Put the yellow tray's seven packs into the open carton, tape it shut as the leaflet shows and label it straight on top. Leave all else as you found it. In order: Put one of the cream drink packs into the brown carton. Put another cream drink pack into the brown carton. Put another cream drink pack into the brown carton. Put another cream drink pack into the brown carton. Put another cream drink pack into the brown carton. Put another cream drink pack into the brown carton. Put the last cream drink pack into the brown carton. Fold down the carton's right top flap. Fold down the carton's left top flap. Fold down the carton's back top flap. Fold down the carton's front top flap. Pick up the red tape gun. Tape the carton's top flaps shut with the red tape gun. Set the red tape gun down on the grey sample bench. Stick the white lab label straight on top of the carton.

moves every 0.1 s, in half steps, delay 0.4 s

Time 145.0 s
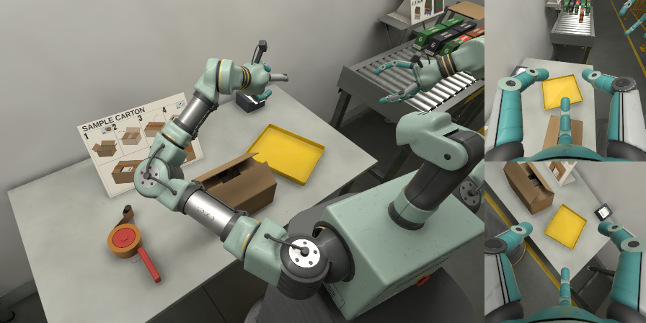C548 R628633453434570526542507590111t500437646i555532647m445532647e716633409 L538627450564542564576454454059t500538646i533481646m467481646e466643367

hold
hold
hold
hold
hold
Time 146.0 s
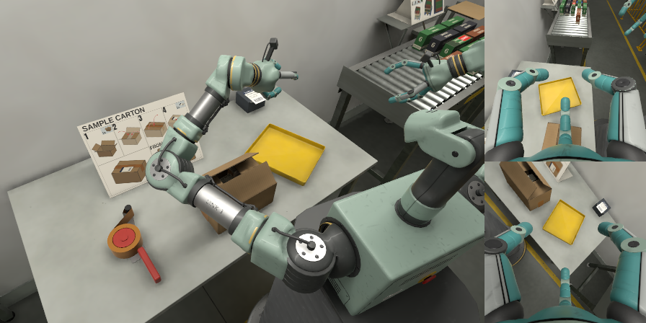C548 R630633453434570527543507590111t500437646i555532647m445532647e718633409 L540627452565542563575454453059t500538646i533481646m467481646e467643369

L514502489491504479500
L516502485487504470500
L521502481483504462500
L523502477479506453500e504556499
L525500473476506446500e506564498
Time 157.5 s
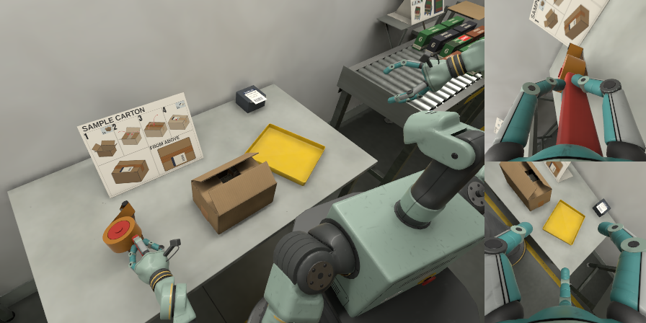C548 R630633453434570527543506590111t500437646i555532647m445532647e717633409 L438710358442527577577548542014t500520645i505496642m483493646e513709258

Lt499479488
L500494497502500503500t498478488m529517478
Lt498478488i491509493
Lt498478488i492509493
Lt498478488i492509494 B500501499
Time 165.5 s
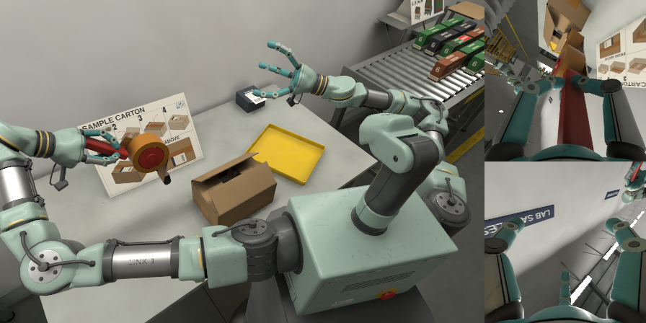C548 R523617447403482515495451413134t500424647i565538647m435537647e650641432 L426650389565561545430571505014t500520644i509496644m486491645e427641310

R466540506446504502500 Lt498480490i494501498
R467542503444504500500 Lt498480490
R467544503444506500500 Lt498480490
R467546500444506500500 Lt498480489
R468550497444506500500 Lt498480489m523525477
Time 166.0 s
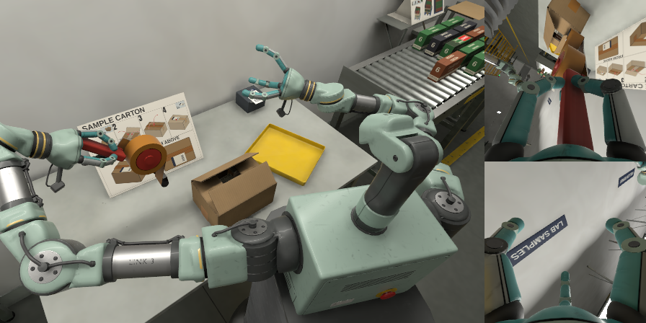C548 R516625450403488523494423436134t500424647i565538647m435537647e643646434 L426650388565562545430571504014t500519644i509496644m486491645e427641310

R469554493446506499500 Lt498480489
R477546493456506499500 Lt498480489
R485528494472504499500 Lt498480490
Lt498480490
Lt498480490
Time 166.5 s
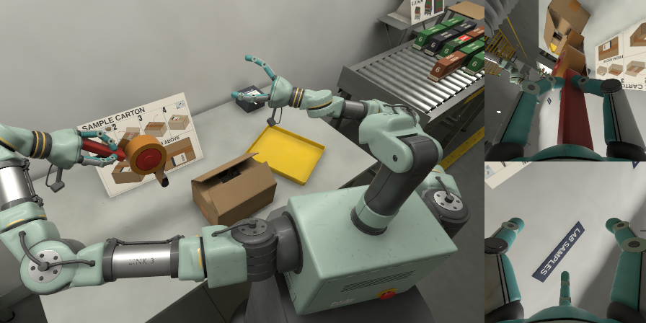C548 R510635450404497529493405468134t500424647i565538647m435537647e635652435 L426650388565561544430571504014t500519644i509496645m486491645e427641310

Lt498480490
Lt498480490
Lt498480490
Lt498480490i494500498
R506496498 L505494496t498480490
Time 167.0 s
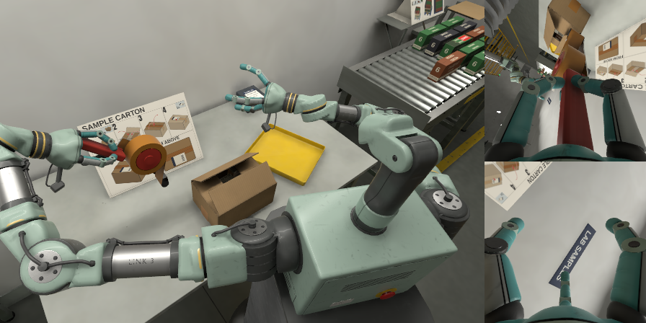C548 R507639450405502531492402481134t500424647i565538647m435537647e632654435 L426650388565562544430571504014t500519644i508495645m486491645e427641310

R508496497 L508494497t498480490i494500497
Lt498480490i494501497
R508496497 Lt498480490
Lt498480490
Lt498480490
Lt498480490
Lt498480490
R503500498497500500500 Lt498480490
R494516495483504498500 Lt498480490
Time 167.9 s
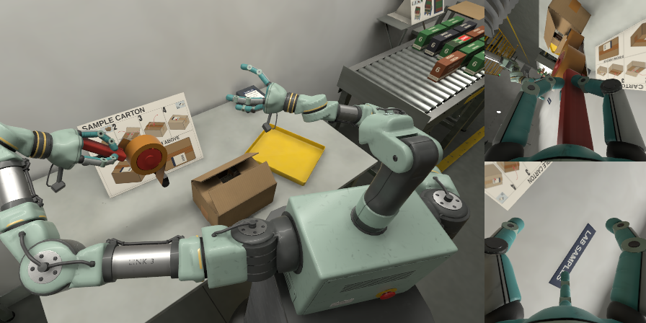C548 R508639450405502531492402480134t500424647i565538647m435537647e633654435 L426650388565562544430571504014t500519644i508495645m486491645e427641310

R485534491468506497500 Lt498480490
R476550486455508497500 Lt498480490
R473558481449508496500 Lt498480490
R473562478446510496500e455528497 Lt498480490
R473564475445510494500 Lt498480490
R476566473447510493500 Lt498480490
R475566471447510493500 Lt498480490
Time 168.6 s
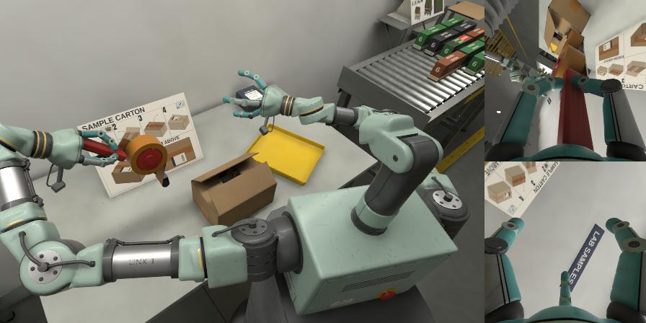C548 R505645449406509533490400500134t500424647i565538647m435537647e628658435 L426650388565562544430571504014t500519644i508495645m486491645e427641310

R476568468445512492500 Lt498480490
R476568466445512492500 Lt498480490
R479568460447514490500 Lt498480490
R481570456447514488500 Lt498480490
R485568448449514486500 Lt498480490
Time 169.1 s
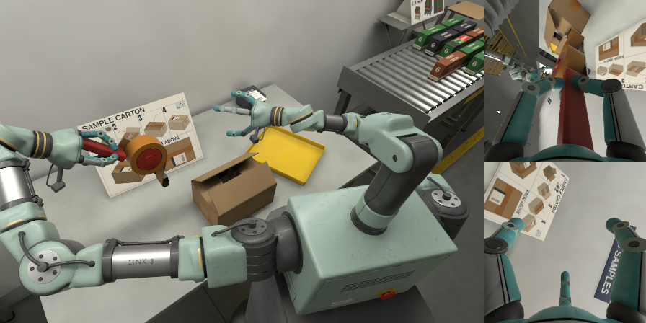C548 R499659444409525533487407535134t500424647i565538647m435537647e620663434 L426650388565562544430571504014t500519644i508495645m486491645e427641310

R487568444449516484500 Lt498480490
R489568437449516484500e451512490 Lt498480490
R491568436451516482500e454510490 Lt498480490
R491568433451516482500e453510488 Lt498480490
R494568434451516482500e455512487 Lt498480490
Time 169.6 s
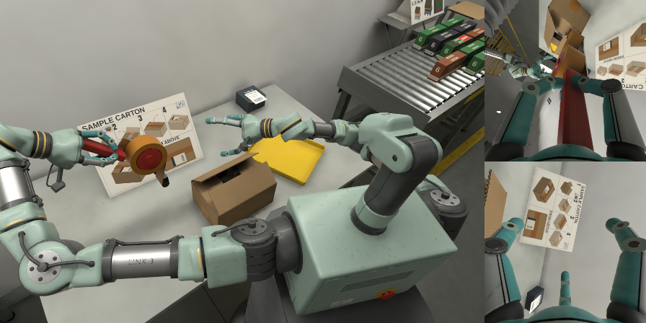C548 R495673436414543529486426566134t500424647i565538647m435537647e612668432 L426650388565562544430571504014t500519644i508495645m486491645e427641310

R496560440457516483500 Lt498480490
R497550447463514485500 Lt498480490
R499532466475510491500 Lt498480490
Lt498480490
Lt498480490
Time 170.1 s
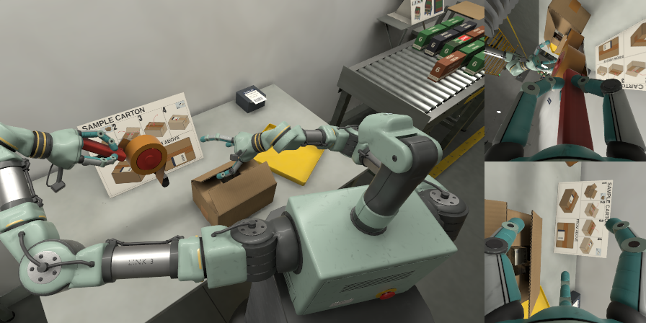C548 R493687424423560521487453587134t500424647i565538647m435537647e604670430 L426650388565562544430571504014t500519644i508495645m486491645e427641310

R504500495 Lt498480490
Lt498480490
Lt498480490
R503500498 L505496496t498480490i495502497
R502516499 Lt498480490
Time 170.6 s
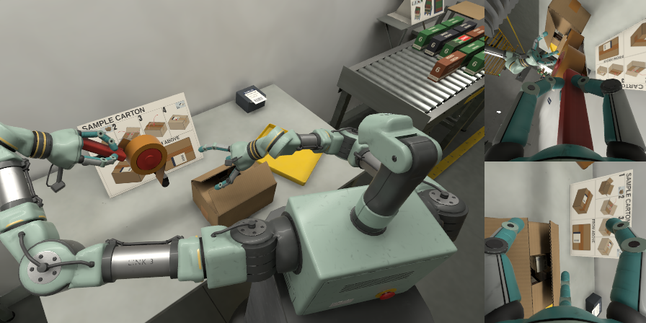C548 R493692420426565518490463592134t500424647i565538647m435537647e601671429 L426650388565562544430571504014t500519644i508495645m486491645e427641310

R501536502500498500500 Lt498480490
R501566502 Lt498480490
R503588500 Lt498480490
R504596499 Lt498480490
R503588498 Lt498480490
R503572498 Lt498480490
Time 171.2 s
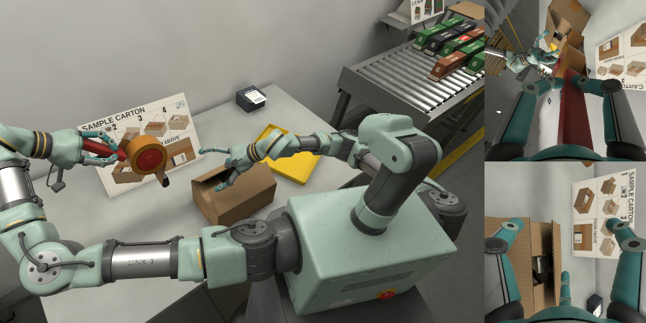C548 R493696420426565517489463592134t500424647i565538647m435537647e602675428 L426650388565561544430571504014t500519644i508495644m486491645e427641309

R503558498m497498500 Lt498480490
R503542498 Lt498480490
Rm496497500 Lt498480490
Rm495496500 Lt498480490
Lt498480490
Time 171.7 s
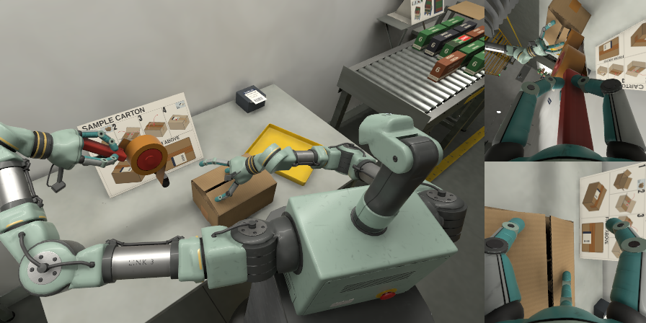C548 R493711420426565517489463592133t500426647i565538647m437540647e604686424 L426650388565562544430571504014t500519644i508495644m486491645e427641310

Rt500496499m494495499 Lt498480490
Lt498480490
Rt500495499m493495499 L506494501t498480490
Rt500495499m493494499 L515488509t498480490
Rt500494499m492494499 L529480521502498499500t498480490
Rm492494499 L551470539500496500500t498480490
Rm492494499 L571460559498494501500t498480490
Rt500494498m491494499 L590450574497492502500t498480490
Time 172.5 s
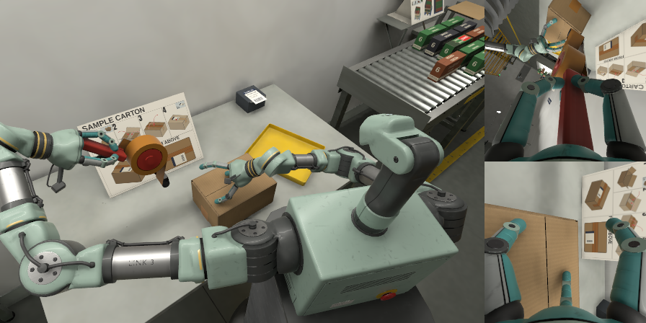C548 R493713420426565517489463592132t500427647i565538647m437540647e604687423 L427650388565562544430571504014t500520644i508495644m486491645e427641310

L600442584495492504500t498480490
R503514498499500498500t500493498m490494499 L607438589495490504500t498480490
L611436591495490504500t498480490
Rm490494498 L614438591495492504500t498480490
R505514496m489494498 L615442590496492505500t498480490
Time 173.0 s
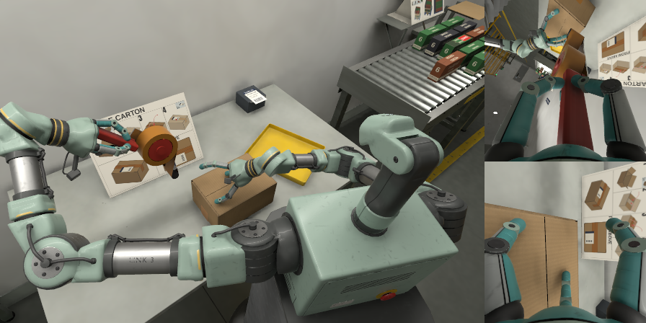C548 R493713420426565517489463592133t500426647i565538647m437538647e604687423 L437644398563563545429570501014t500520644i508495644m486491645e426644319

Rt500493498 L620452589495494506500t498480490
Rm488494497 L625460586493494508500t498480490i494501498
R505514496 L632474582492496509500t498480490
L636484577490498510500t498480490
Rm487494497 L639496572490502513500t498480490
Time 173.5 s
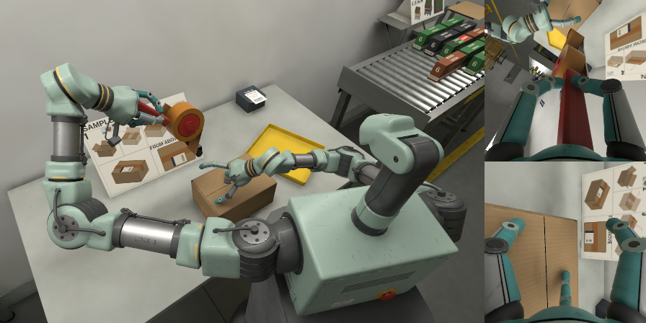C548 R493713420427565518489463592133t500425647i565538647m437538647e604687423 L458634415558568545426567493014t500519644i508495644m486491645e428643342

Rt500493498 L639500569488502514500t498480490
L641506568487504515500t498480490
L643508567487502515500t498480490
Rm486495496 L643514567487502515500t498480490
L641520565485502517500t498480490
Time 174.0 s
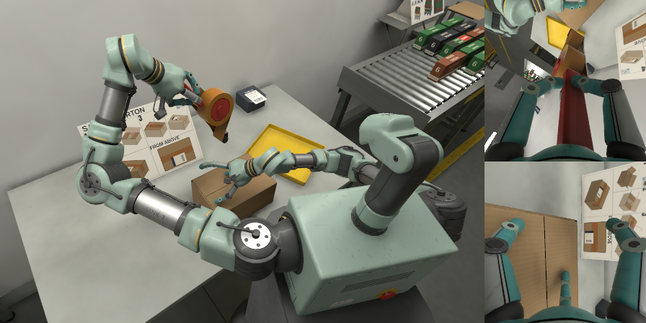C548 R492713420426565518489463592133t500425647i565538647m436537647e604687423 L482631430552575541421561488014t500519644i508495645m486491645e437638365

Rt500492498 L640530563483502518500t498480490
Rm486495496 L638538560483502521500t498480490i495502497m523525477
L635552557480500523500t498480490
Rm485495496 L631560555480500526500t498480490
Rm485496496 L629570552478498527500t498480490
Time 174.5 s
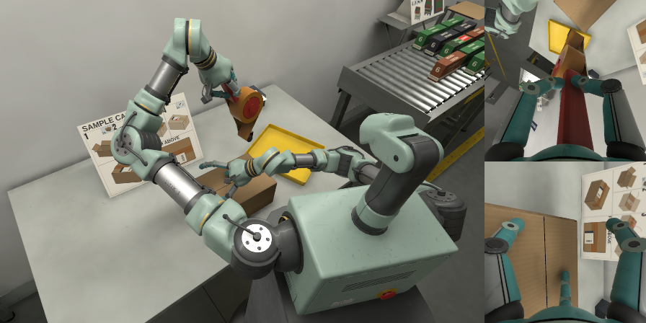C548 R492713420426565518489463592133t500425647i565538647m436537647e604687423 L509635443543585531415550483014t500519644i508495645m486491645e454631386

L625576550479498529500t498480490e640490573
Rm484496496 L618586545479498529500t498480490e647498569
L610596541480498530500t498480490
L597610534483500531500t498480490
Rm484496496 L584618526486500531500t498480490
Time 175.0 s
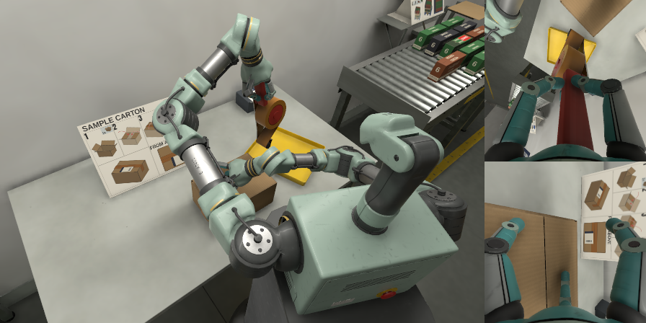C548 R492713420426565517489463592133t500425647i565538647m436537647e603687423 L533646454529594518408532477014t500519644i508495645m486491645e477626402

L563622517489500529500t498480490
Rt500493497 L549614508491500525500t498480489
Rm483497495 L532594503495500519500t498480489
L523570500497500512500t498480489
L513540500499500508500t498480489
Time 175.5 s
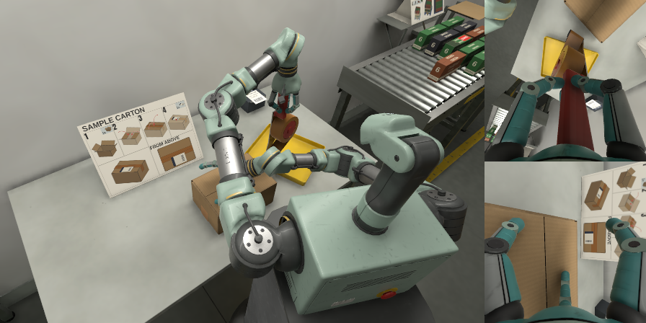C548 R492713420426565517489462592134t500424647i565538647m436537647e603687423 L552667461509599505404510474014t500519644i508495645m486491645e501630411

L506518498t498480489
Rt500495499m482497494 Lt498480489
Lt498480490
Lt498480490
Rt500495499 Lt498480490i494502497
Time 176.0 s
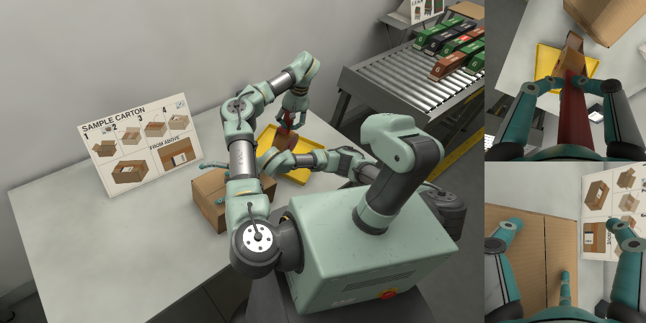C548 R492713420426565518489462592135t500423646i565538647m436537647e603687423 L557683462498600501403498474014t500519644i508495645m486491645e509636413

Rm482497494 Lt498480489
Rt500496499 Lt498480489
L499496498t498479489
L496496498500500503500t498479489
Lt498480489
Rt500496500m482497494 Lt498480490
Lt498480490
Lt498480489
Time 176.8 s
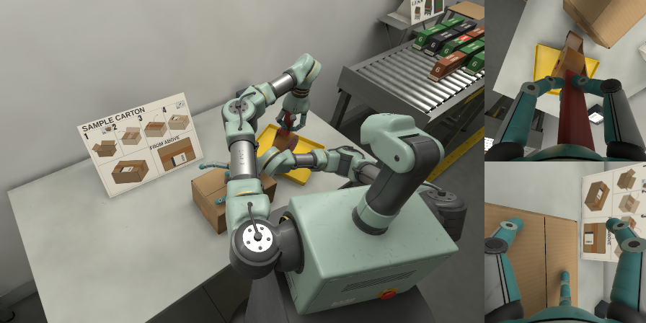C548 R492713420426565517488462592135t500424646i565538647m435538647e603687423 L557683462497600501404498474014t500519644i508495645m486491645e509636413

Rt500496499m482497494 Lt498480489
Lt498479489
L492496493503500498500t498479489
L479496486506500495500t498480489
Rt500497498 L464496477510500490500t498480489
L455496471513500487500t498480489
Rm482496494 L450498468t498479489
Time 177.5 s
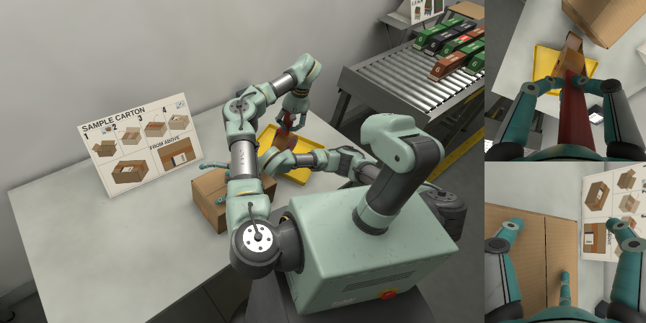C548 R493713420426565517488463592135t500424647i565538647m435538647e603687423 L557683462496600501404497474014t500519644i508495645m486491645e509636413

L450498468505500496500t498480489
L459500473494500505500t498480489
L475500484482500516500t498480490
L489498493473500524500t498479489
Rm483496495 L500498497468500530500t498479488
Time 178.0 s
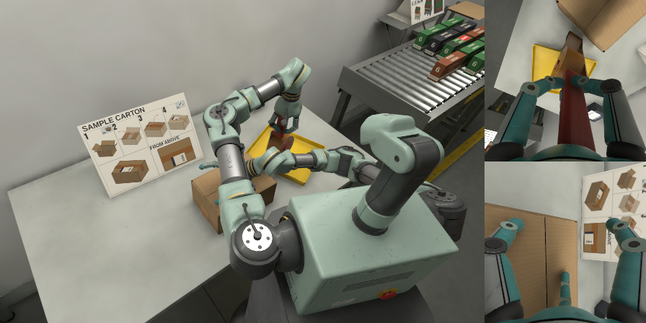C548 R492713420426565517488462592135t500424646i565538647m434538646e603687423 L549684458502600507404504474014t500519644i508495645m486491645e495640410

Rt500497500 L504496502468500530500t498477487
L504496502469500529500t498478488i494501497m521524479
L503496500476500524500t498478488
Rm483495495 Lt498478488
Lt498479488i492502496m519528479
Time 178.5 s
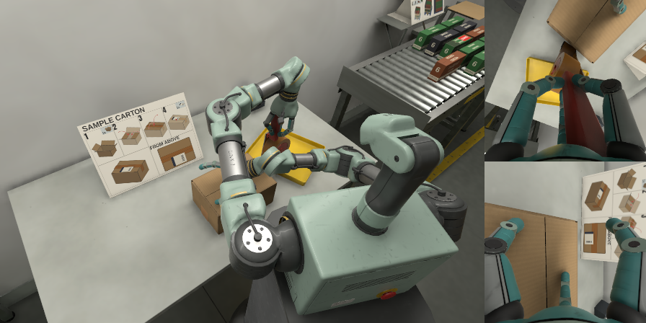C548 R492713420426565517488462592135t500424646i565538647m434538646e603687423 L546684456489599492404487475015t500521646i509495645m488491644e502634412

Lt498480489
Lt498480489
Rt500498500 Lt498481489
L495498494t498481489m519529480
Rt500498499 Lt498480489
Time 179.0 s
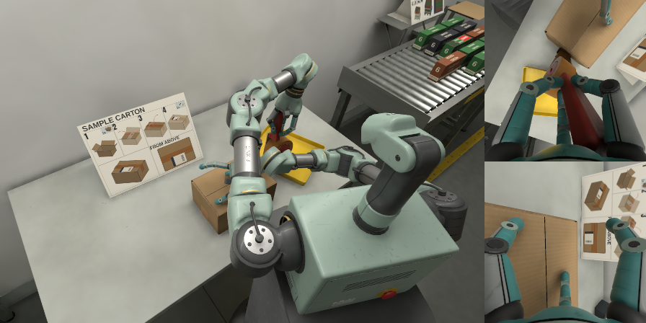C548 R493713420426565517488462592135t500424647i565538647m435538647e603687423 L547684457481597484405478477016t500519645i510493645m488487644e512630412

L493496491t498480489i492503496
Rt500498499 L490494487493502508500t498480489
L486488485493504508500t498480489
L484482482495504506500t498481489
L480476478500502503500t498481489
L476468473503500500500t498482489i492504495
Rt500499500 L471464469506500498500t498482489
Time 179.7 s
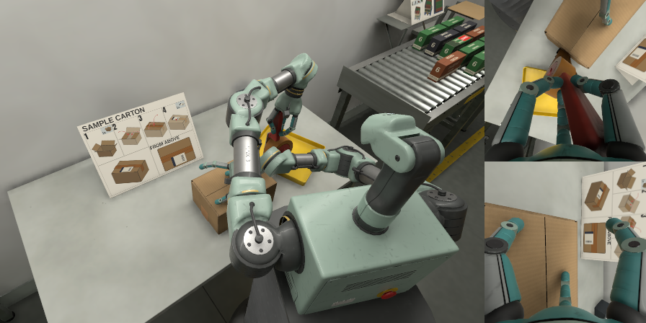C548 R493713420426565517488462592135t500424646i565538647m435538647e603687423 L546684456481597483405478477016t500518645i510493645m488487644e511630412

L470462468506500495500t498482489
L470460468506500495500t498482489e446494489
L470460465506500495500t498482489e447494488
L469462463508500494500t498482490e442498484
L464470460511500491500t498482490e431504480
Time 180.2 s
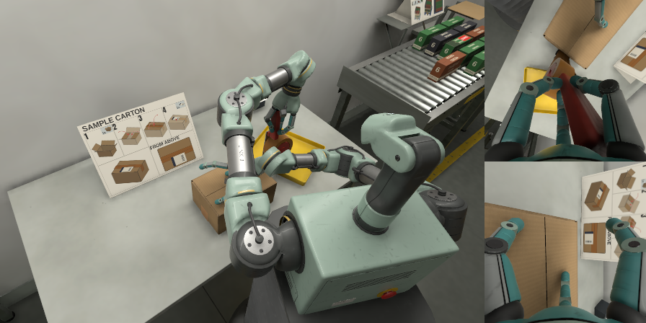C548 R493713420426565517488462592135t500424647i565538647m435538647e603687423 L543678453485598489404483477016t500517644i509492645m487486645e501627410

Rm483494495 L459476456514500489500t498482490
L456482453516498488500t498482490
L453484456513498485500t498482490
L447490460511498481500t498482490
L443494468508498478500t498482490i492504496
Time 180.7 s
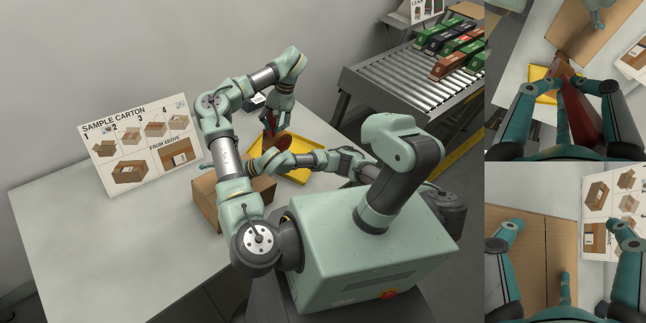C548 R493713420426565517488462592135t500424647i565538647m435538647e603687423 L538672448494600497403493477016t500517644i509492645m487485645e486630407

L440498471507498477500t498482490
L441500473507498477500t498482489
Rt500499499 L444502470508500478500t498482489
L447506465511502481500t498482489
Rm484494495 L451506462513502485500t498482489
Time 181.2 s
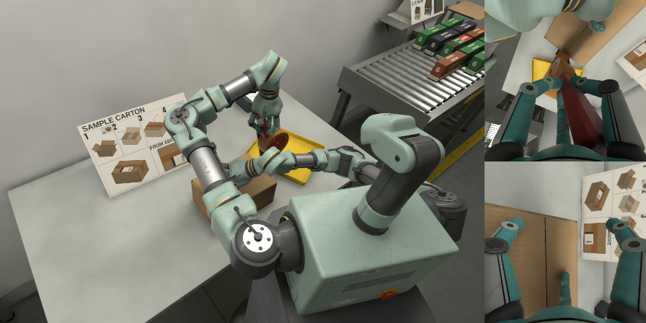C548 R493713420426565517488462592135t500424647i565538647m434538647e603687423 L530670442509599509403511476016t500517644i509492645m487486645e469637399

L451506460511502489500t498482489
L452504461507500492500t498482490
Rt500499500m484493495 L455504464503500498500t498482489
Rt500499501 L460502468t498481489
R507504499 L468502472t498481489
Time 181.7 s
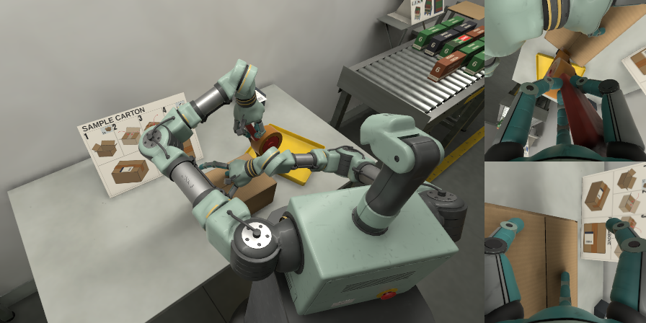C548 R492713420426565517488462592135t500424646i565538647m434538646e603687423 L520671437524596517406527479016t500517644i509492645m487486645e455647389

R511486494m485493496 L474502477t498481489
R520474474 L477502480t498481489
R534466443 L481502482498500501500t498481489
R545468415t500501500m491494497 L483502481t498482489
R550476395m502499501e505512494 L483502481t498482489
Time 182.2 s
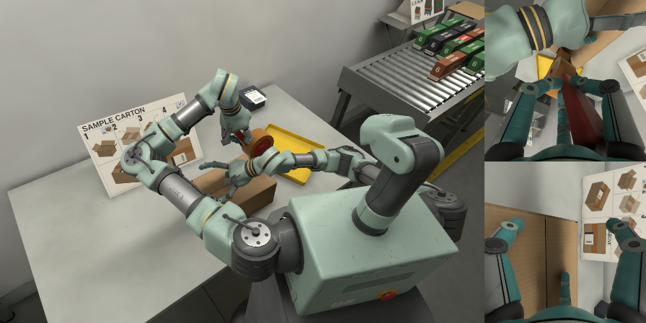C548 R493713420426566517487462592135t500425647i565538647m434538646e604686424 L512671431527594520407531480015t500518644i508493645m487487645e448649381

R547494398m511503504 L483502481t498481489
R539514417m513504504 L481502482t498481489m520529479
R529532442m510504503 L481504482t498481489
R520542467m506504501 L482504483498500501500t498481490
R514540482 L486504485t498481490
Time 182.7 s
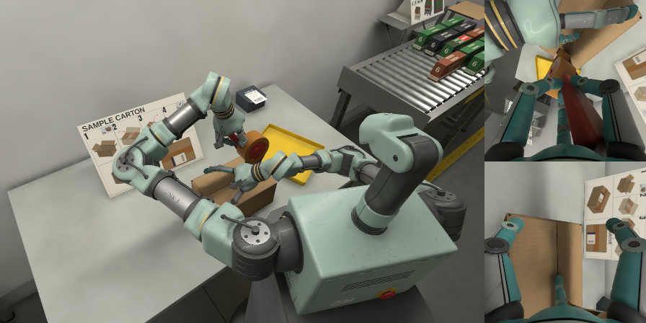C548 R499708408427566517489463592141t500424647i565538647m421531643e605688423 L508671428528594520407532480015t500518644i508493645m487487645e444650376

Rm502502500 L491502489t498481490
Lt498481489
Rm497497500 Lt498480489i492502496
Rm495494500 Lt498481489
Rm494493500 Lt498481489
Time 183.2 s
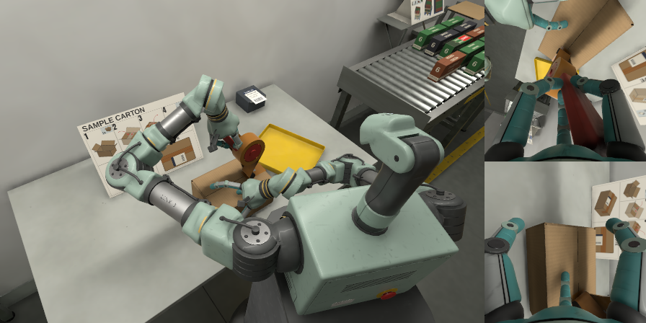C548 R504713398427566518489463592134t500425647i565538647m437541647e606694420 L504671425529594521408533480015t500518644i508493645m487487645e442651372

Rm493493500 Lt498481489
Rm492492500 L496502495t498481489
Rm491492500 L490504487498498504500t498481489
Rm492494500 L477506477t498481489
Rm491493500 L466508469500498503500t498481490
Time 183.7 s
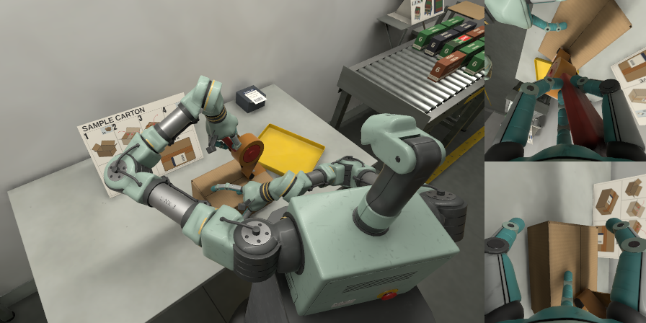C548 R504714398427566519489461592133t500425647i565538647m440542646e606694419 L504671424529594521408533480015t500518644i508493645m487487645e441651372

Rm490493500 L454508460t498481490
Rm490493499 L446508456500500500500t498481490
Rm489492499 L440508453t498481490
L438508452500500500500t498481490
Rm488491498 L438508449t498481490
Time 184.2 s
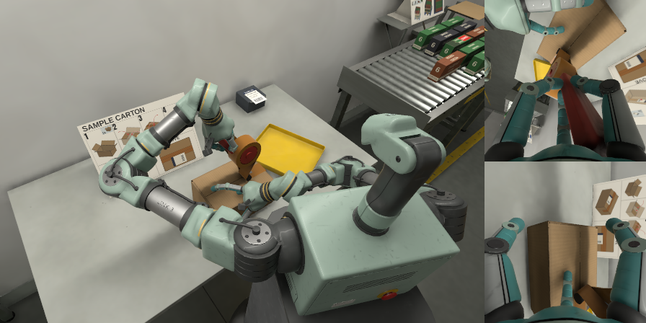C548 R504714398427566519489461591133t500425647i565538647m439542647e606694419 L500672421529593522408533480015t500518644i508493645m487487645e438651366

Rm488491498 L438508449498498501500t498481490
Rm487490498 L438508449498498501500t498481490
Rm487490498 L438508449t498481489
Rm487489498 L437508448498500501500t498481489
Rm486489497 L437508448498500501500t498481490
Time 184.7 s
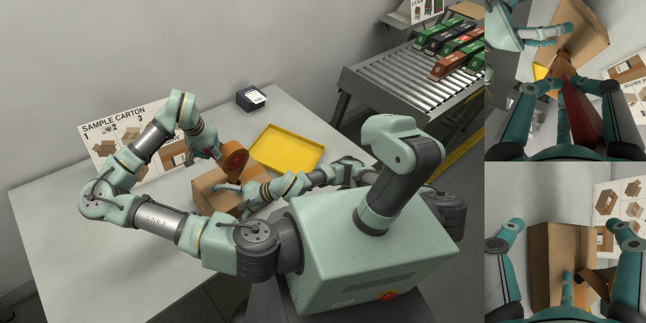C548 R504714398427566519489461591134t500425647i565538647m438541647e606694419 L488672412531592524409536481015t500518644i508493645m487487645e431652351

Rm486488497 L437508448498500501500t498481490
Rm485488497 L438508449498498501500t498481490
Rm485488497 L440508453498498501500t498481489
Rm485488497 L446508456t498481489
Rm484487497 L457506465t498481489
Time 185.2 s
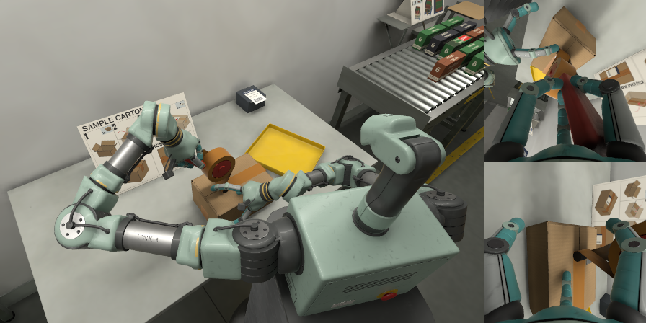C548 R504714398427566520489460591134t500425647i565538647m437540647e606694420 L476673403533591526409538481015t500518644i508493645m487487645e427650332

L473506475498500504500t498481490
Rm484487496 Lt498481490
Rm484487496 Lt498481490
Lt498481489
Rm483487496 Lt498481489
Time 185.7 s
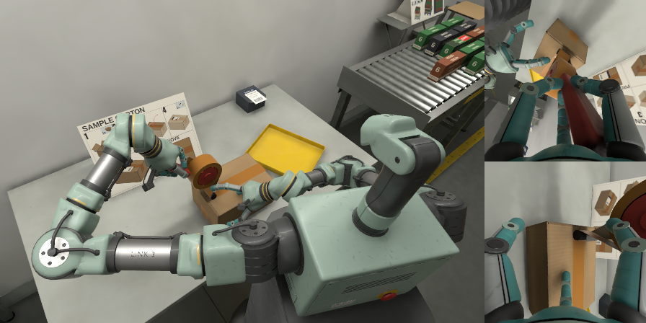C548 R504713398427565520488460591134t500425647i565538647m436539647e606694420 L466674396534590528410540481015t500518644i508493645m487487645e426645317

Rm483487496 Lt498481489
L499506496500498500500t498481490
L494508489508498491500t498481490
R502514496m482487496 L491508485518496481500t498481490
L487508483526494472500t498481489
L481508479531494466500t498480488
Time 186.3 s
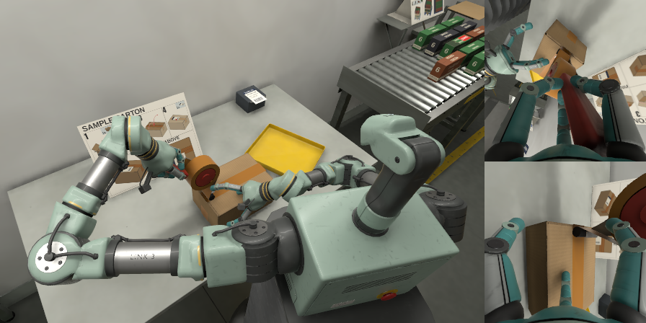C548 R504713399427565520488460591134t500425647i565538647m436538647e606694420 L465674395534589529410540482015t500518644i508493645m487487645e426644315

Rm482486496 L471506479535496463500t498481489i494503496
L459510476534500466500t498481490
Rm482486495 L444512473534506469500t498482490i496504497m523526478
L435520472532514473500t498483491m524526477
L432528471531522478500t498483491i497504498m525526476
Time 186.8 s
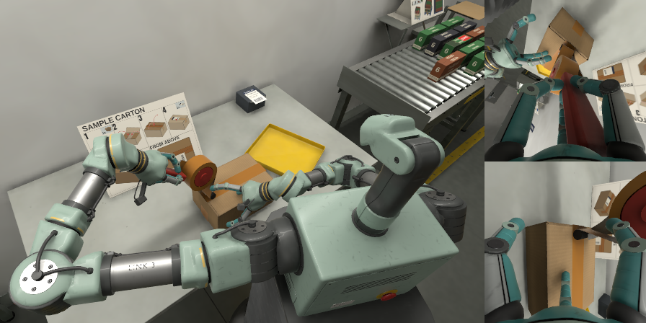C548 R503713398427565520488459591134t500425647i565538647m435538647e606694420 L463676392549576542420558488014t500517644i506492644m485490645e430635298

L436538476532528483500t498483491m525526477
Rm482486495 L443546478533530484500t498483491
L454550480532526486500t498483491
L465550481529518485500t498483491i497503498
L479542486523510487500t498483491
